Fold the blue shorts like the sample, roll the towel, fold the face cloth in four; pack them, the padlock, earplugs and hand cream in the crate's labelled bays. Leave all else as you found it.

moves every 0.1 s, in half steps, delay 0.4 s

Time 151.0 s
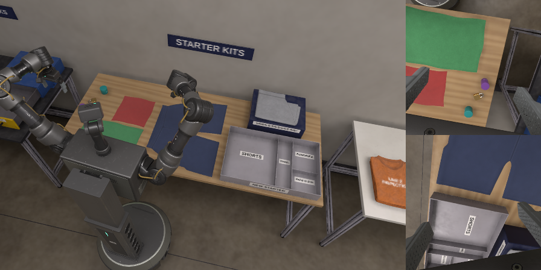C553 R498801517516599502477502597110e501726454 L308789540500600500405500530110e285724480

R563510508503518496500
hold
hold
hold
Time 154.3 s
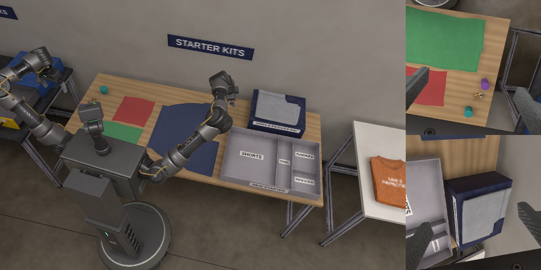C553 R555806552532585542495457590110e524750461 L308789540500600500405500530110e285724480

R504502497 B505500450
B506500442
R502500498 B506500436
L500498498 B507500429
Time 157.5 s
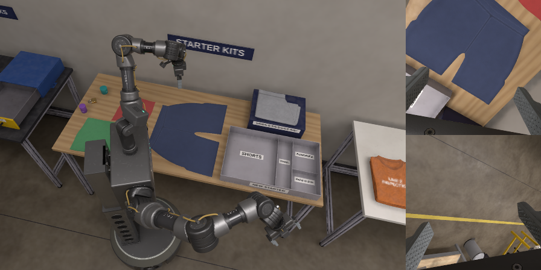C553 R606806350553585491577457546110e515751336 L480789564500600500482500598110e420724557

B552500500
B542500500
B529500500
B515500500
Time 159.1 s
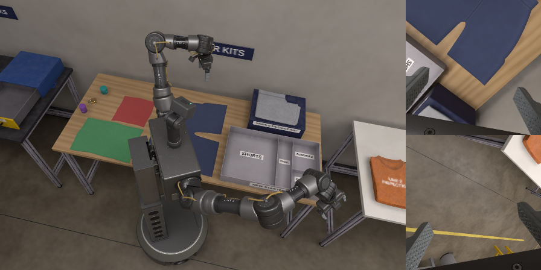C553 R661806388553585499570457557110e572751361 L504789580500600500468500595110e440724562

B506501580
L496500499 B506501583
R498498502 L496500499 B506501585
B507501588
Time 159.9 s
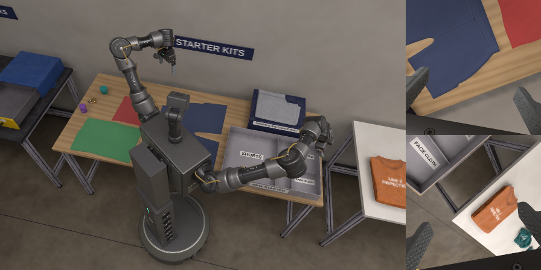C553 R671806473549585520542457580110e599750411 L452789588500600500433500574110e402724548

B506501585
B506501582
B506501577
B506501574
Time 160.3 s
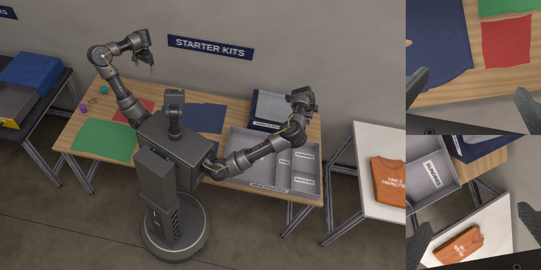C553 R659806533542585533517457589110e607750458 L416789582500600500415500552110e376724526

R502500498 B505501568
B504501564
B504501559
B504501552
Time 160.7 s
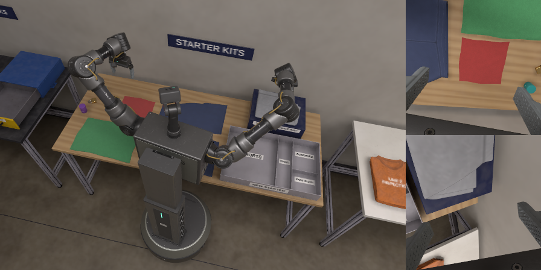C553 R639806573534585541499457590110e604750484 L391789570500600500406500534110e365724511

L502500500 B503500544
R502500498 B502500536
B502500530
L502498500 B502500521
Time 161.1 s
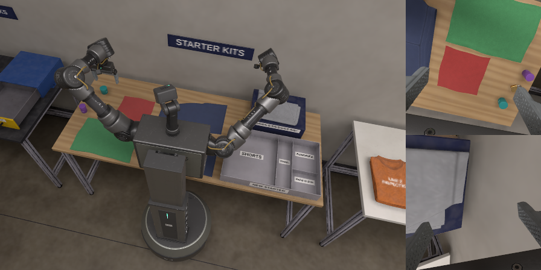C553 R612806607525585547480457588110e595750516 L369789554500600500401500514110e356724490

R502500498 B501500513
R504500499
hold
hold
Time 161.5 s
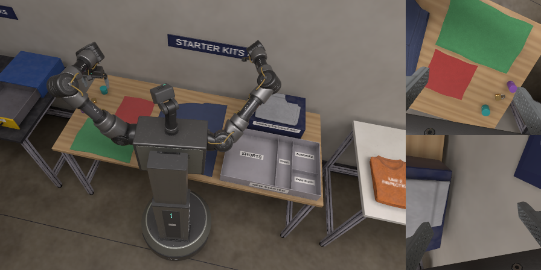C553 R597806620521585549472457586110e590750525 L361789546500600500400500505110e354724482

hold
L500500500
hold
hold
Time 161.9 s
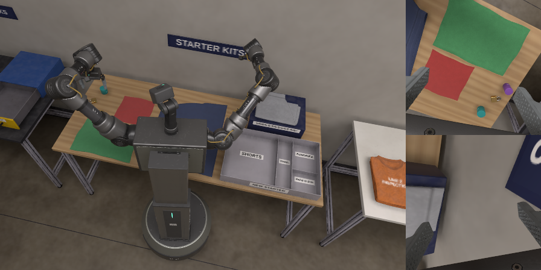C553 R594806623520585549471457585110e589751528 L359789544500600500400500503110e353724480

hold
hold
hold
L498500500500502498500
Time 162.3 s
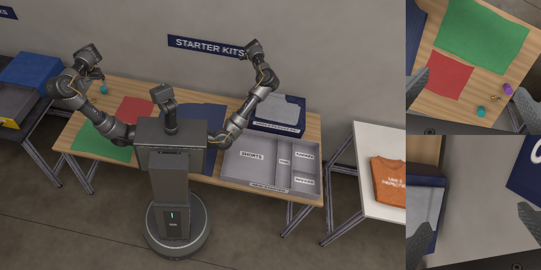C553 R594806623520585550471457585110e589751528 L359789544500600500400500503110e353724480

L496502497503504494500
L492502497505508491500
L491504495508512487500e473518474
L489506494510516483500e470522468
L489508494513520482500e461530462
L491508495517522478500e453538459
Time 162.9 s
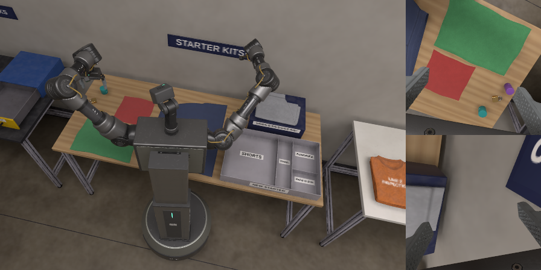C553 R594806623519585549471457585110e589751528 L359789544502600500400502504110e352725479

L493510495520526474500e447548457
L492512497524532473500e443558456
L496514499528536471500e441566460
L502514502532540470500e439576462
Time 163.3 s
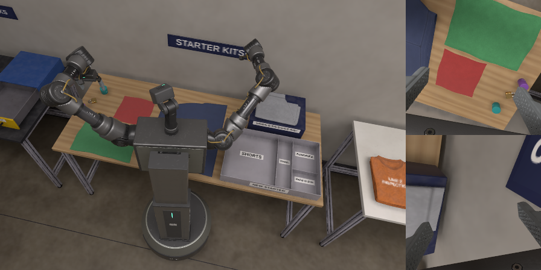C553 R594806623519585550471457585110e589751528 L357791543513599507402512515110e346729474

L509514507536544469500e436586467
L517512510543548467500e437596475
L524510513549552468500e439602486
L534506517553556469500e441610500
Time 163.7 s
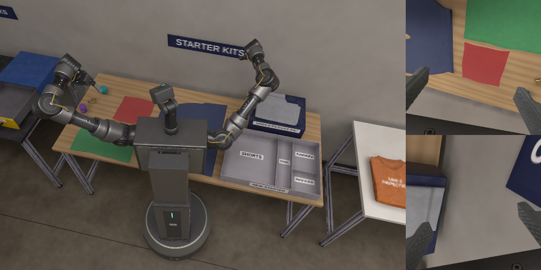C553 R594806623519585549471457585110e589751528 L356793543537591519413526542110e332744463

L544500520559558469500e448612515
L555494524565560468500e454616530
L564486523569560469500e461614547
L574476520573562469500e469608566
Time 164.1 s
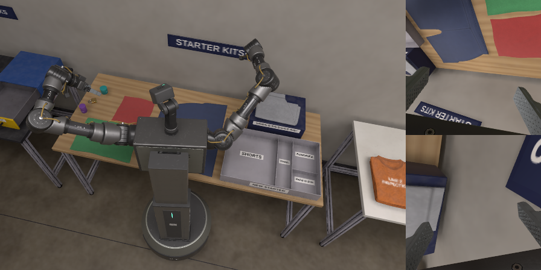C553 R594806623519585549471457585110e589750528 L360796545564572527441524577110e319765460

L582468517574562472500e477596584
L589466514572560471500e489584599
L594474523558554471500
L595498545527540475500e515556631
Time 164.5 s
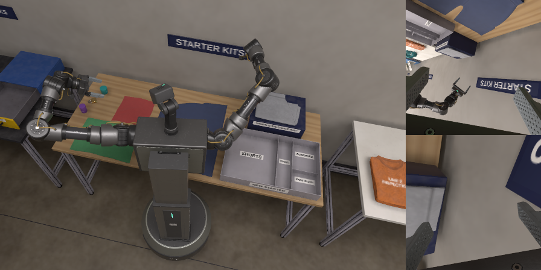C553 R594806623520585549471457585110e589750528 L371794549587544521482490598110e311788469

L595536577494522485500e526544641
L600566600470508496500e538530640
L609592605460500509500e550518638
L614606596459498521500e559502633
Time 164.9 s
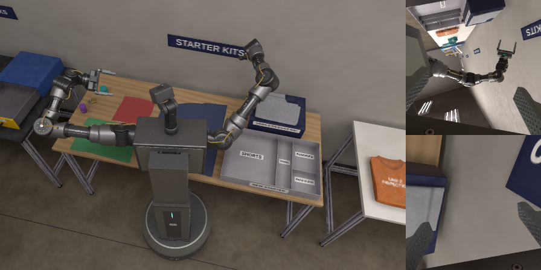C553 R594806623520585550471457585110e589750528 L390788553598521497514447584110e310803492

L618614580464498531500e572492629
L617620564469498538500e579486619
L608624549474498545500e587474606
L594626539479498552500e592464599
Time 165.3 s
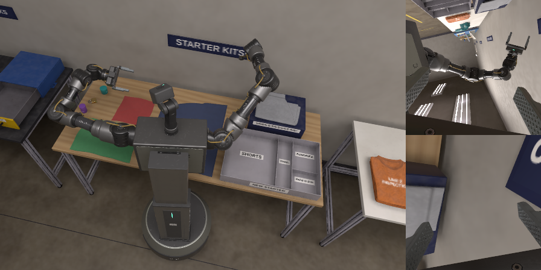C553 R594806623520585549471457585110e589750528 L411802573597519487520463591110e320807521

L577624530485498554500e595460587
L557620526490496557500e599454574
L537612523498496558500e597448561
L517596524504498559500e594448553
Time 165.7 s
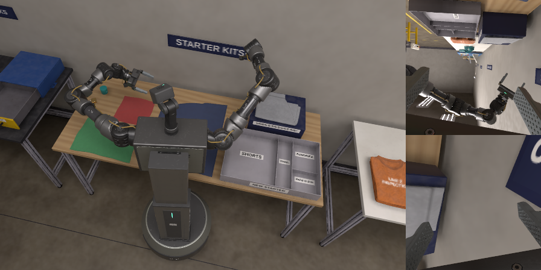C553 R594806623520585550471457585110e589751528 L431823584591537480526486596110e333804540

L501584524506498557500e591448542
L490570529511498556500e588448534
L478558531513496552500e583452525
L471542533516498549500e576456518
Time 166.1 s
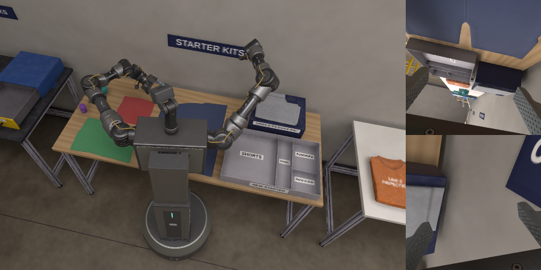C553 R594806623520585549471457585110e589751528 L444847590571567477527504596110e353795556

L467530532516498545500e571462514
L467518532515498538500e563464508
L467510532514498534500e556466503
L470504528514498528500
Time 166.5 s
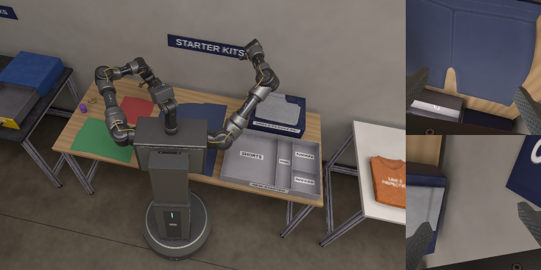C553 R594806623520585550471457585110e589750528 L442863596537591484524508597110e375783564

L475500523511500524500
L480496517510500517500
L486498512506500513500
hold
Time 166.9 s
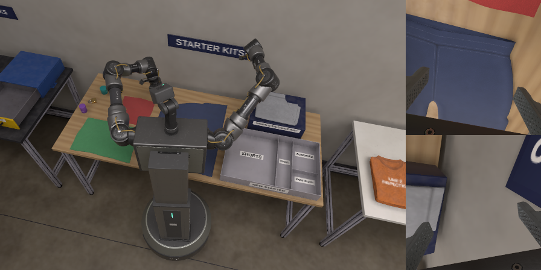C553 R594806623520585550471457585110e589751528 L436867603512599494521504598110e386777565

L498498502
hold
hold
hold
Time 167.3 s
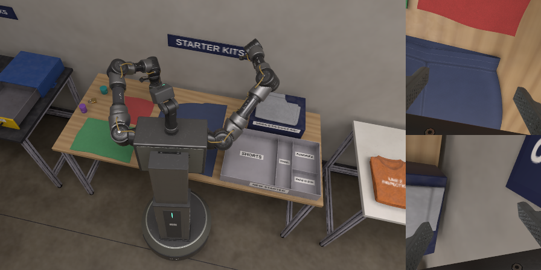C553 R594806623520585550471457585110e589751528 L432866606501600499521500598110e390775566

R481540489493506507460 L505514507502500500460
R460580479486514512460 L511528512502500500460
R451602477484518516460 L512536514500500500460
R450602479484518516460 L512536516500500500460
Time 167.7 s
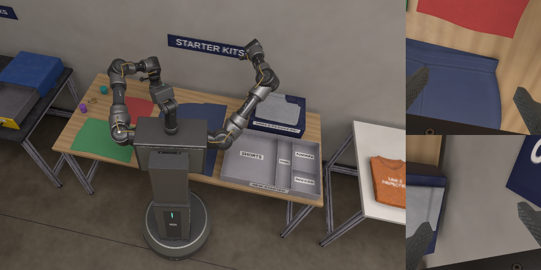C553 R594806623520585550471457585110e589751528 L432866606500600500521500598110e390775566

R452600480483516518460 L512534516500498500460
R450598479483516518500 L512534514500498500470
R452598483483518518500 L512532514
R453598490484518516500 L512534514e526518505
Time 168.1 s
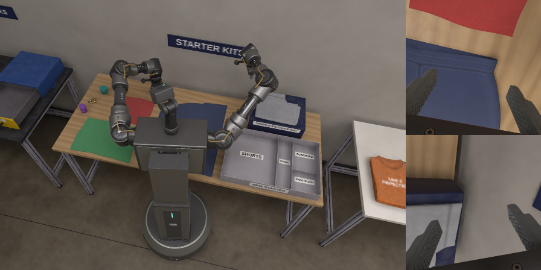C553 R586824619516591539484464592071e590757533 L434872609500600500521500598076e394779567

R454600496484516516500 L512534516e527520506
R456598500484514514500e482562544 L514534516
R459598507485512510500e476568547 L512534514
R460598511487510506500 L512534514
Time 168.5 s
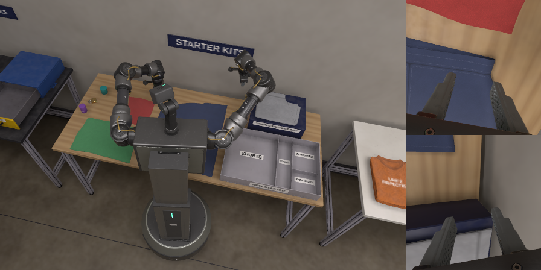C553 R576844616509596526500474596046e589766540 L437879612500600500520500598046e399785569

R463598517487508504500 L512534514
R465598522488508502500 L512532514
R464598525488508502500 L512532516
R464598527487510504500 L512534516e524544503
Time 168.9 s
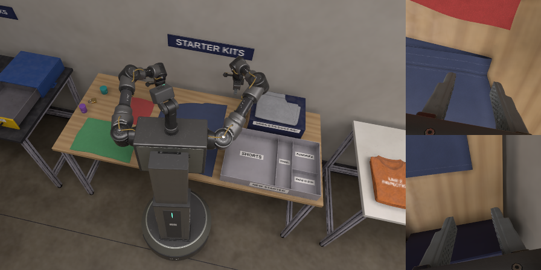C553 R568862616504599516509484598046e585776548 L439885615500600500520500598046e403789570

R465598532487510504500 L512534514
R470592530490508503500 L513532512
R479558519494504501500 L509520509
R491522509
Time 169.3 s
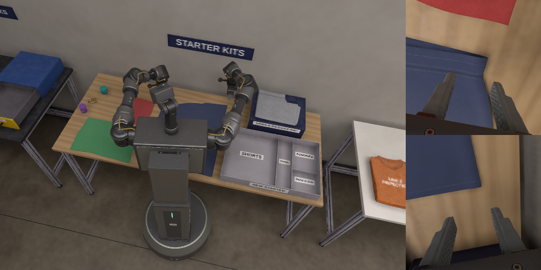C553 R561882621502600506516493599046e573790558 L441892618500600500520500598046e408795571

hold
R502496498502500500500
hold
hold
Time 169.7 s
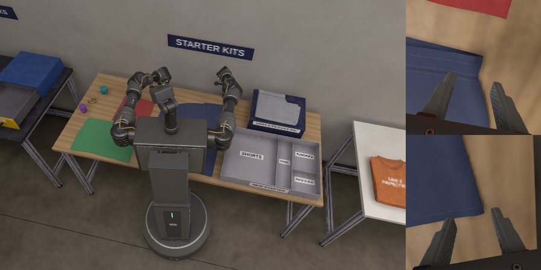C553 R556898626500600499521501598046e553808566 L443898621500600500520500598046e414802571

hold
hold
R498498498
hold
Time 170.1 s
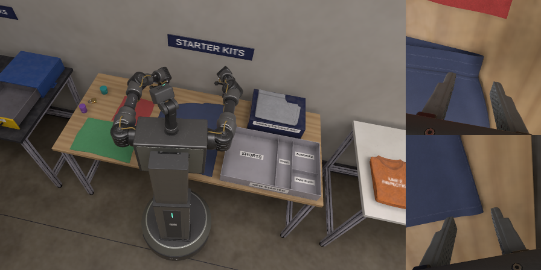C553 R556897626500600500521500598046e554807566 L444897620500600500520500598046e413802571

hold
hold
R501524496 L496524497
R501548494 L494548497
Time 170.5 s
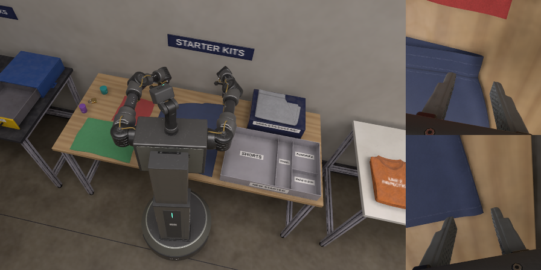C553 R556897626500600500521500598046e554807566 L444897620500600500520500598046e413802571

R503564494 L492562497500502502500e506554497
R502558498 L494556499e508548497
R503538496 L496538497e503532494
hold
hold
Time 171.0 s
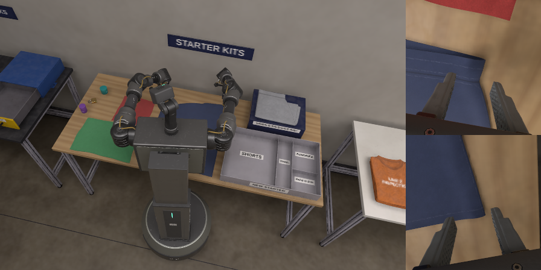C553 R556902625500600500521500598046e554810566 L443902620500600500520500598046e414806571

hold
hold
R500502502 L500502502
R500504500 L500504500
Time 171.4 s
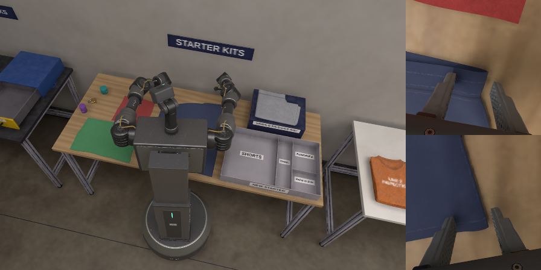C553 R556910625500600500521500598046e552816565 L442910620499600500521500598046e415813570

R498506500 L500504500
R500506500 L500504500
R500506500 L500506500
R500506500 L500508500
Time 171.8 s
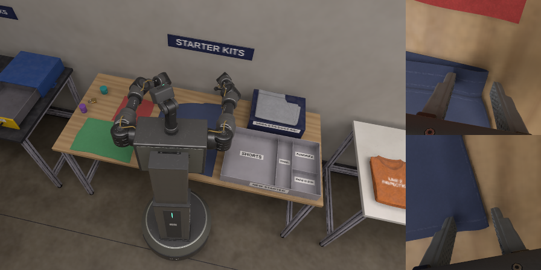C553 R556910625500600500521500598046e552816565 L442910620499600500521500598046e415813570

R498508500 L500508500
R500508500 L500506498
R500506498 L500506498
R500506500 L500506500
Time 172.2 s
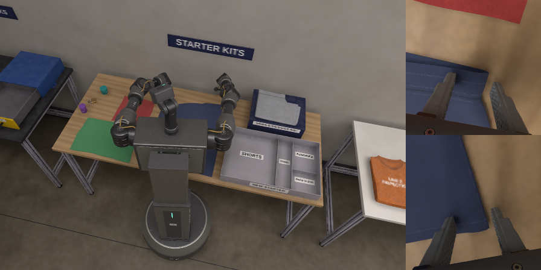C553 R556911625500600500521500598046e552818565 L442911620499600500521500598046e415814570

R500506500 L500506500
R500506500 L500506500
R500506500 L500508500
R500508500 L500506500
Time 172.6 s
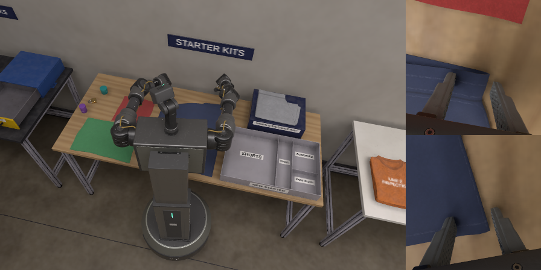C553 R556913625500600500521500598046e551819565 L442912620499600500521500598046e416815570

hold
hold
R500506498500500500494 L498506498500500500495
R499506496 L499506496
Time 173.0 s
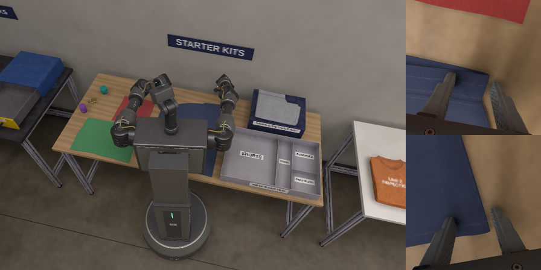C553 R556913625500600500521500598046e550820565 L442913620499600500521500598046e416816570

R499506494500500500488 L499506494500500500489
R499506492 L499506494
R501506496500500500493 L499506494500500500492
R499506494500500500500 L497504494
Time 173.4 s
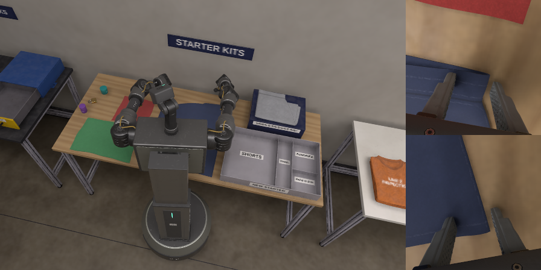C553 R556913624500600500521500598045e551820565 L442913619499600500521500598041e416815570

R499506494500500500494 L497506494500500500494
R499506492 L497506494
R499506492500500500494 L497506494502500500494
R499506492 L497506492
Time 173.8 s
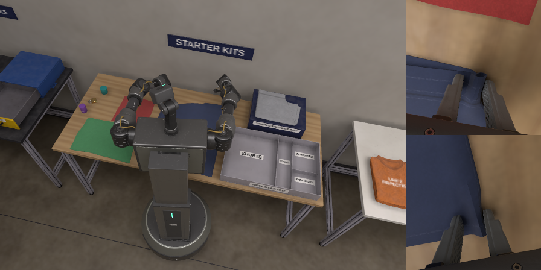C553 R556913623500600500521500598027e553818565 L442913618499600500521500598026e414815570

R499506494500500500494 L497506494500500500494
R499506492 L497506492
R499506494500500500495 L497506494498498500495
R499506492500500500495 L497506492500498500495
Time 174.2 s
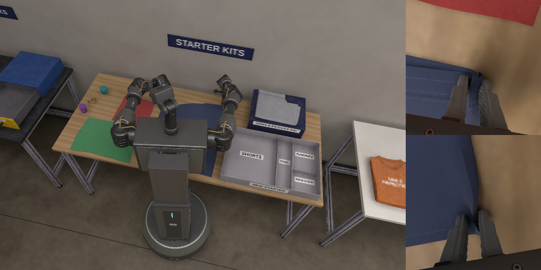C553 R555913621500600500521500598015e556817564 L442913616499600501521499598015e411814571

L497506494500500500500
R501506494 L497506496
hold
R502506498500500500490
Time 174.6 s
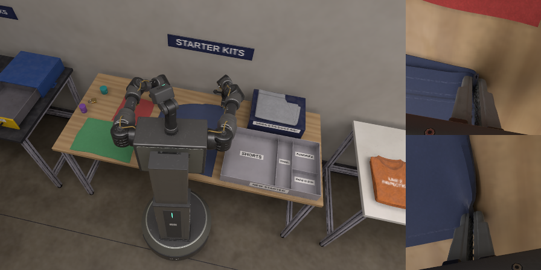C553 R555913620500600500521500598004e559816564 L441913615500600501521499598005e409813571

hold
hold
R498484488504498497500 L493498495504500501500
R493462479511498495500 L491486491510498499500
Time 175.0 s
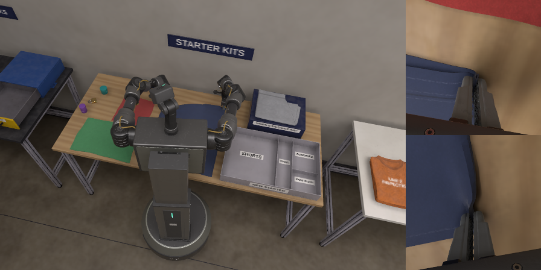C553 R555913620500600500521500598003e560815564 L442913614500600501521499598005e409813571

R490444472517500496500 L490478487514498498500
R488442468516500498500 L490476485516498498500
R488444468517500496500 L490478485515500496500
R488450468515498496500 L490480485515500496500
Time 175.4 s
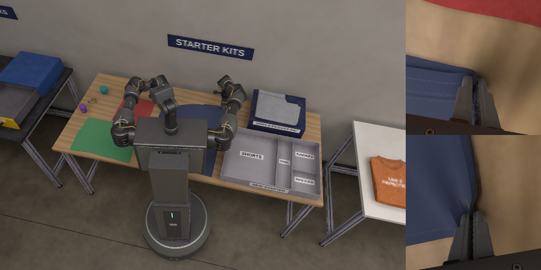C553 R555910618502600504520496598003e567810562 L441912614501600504521496598005e404811571

R487456464515498496500 L490482483515500496500
R485458460514500498500 L489486478514500498500
R486462454512500498500 L487488474514500498500
R484464451512500498500 L488490472515500496500
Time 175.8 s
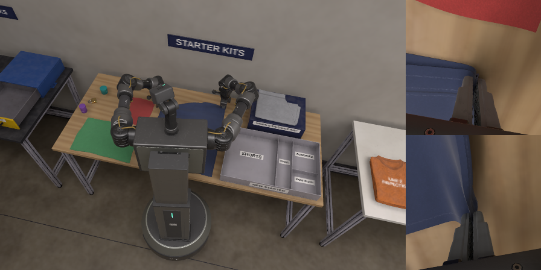C553 R552899611504599516520484597003e580801556 L439907611503599515520485597005e394807571

R482468451515500496500 L488494472515500496500
R481470449515500496500 L486496470515500496500
R483472447513500496500 L486498468514500498500
R485474450512500498500 L486498470514500498500
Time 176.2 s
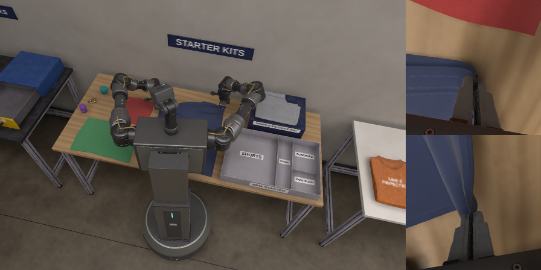C553 R550891604505597524519475595003e586797552 L437905606504597524520476595005e387805570

R490484466508500499500 L490500481
L495500491504500499500
L500500500
R500502502
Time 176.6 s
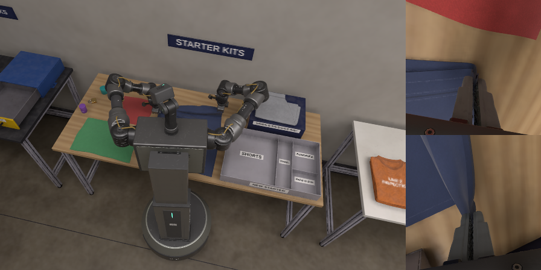C553 R546885592508593535519464591003e591792548 L434904600507593535519465592005e378805568

hold
hold
hold
R498500498
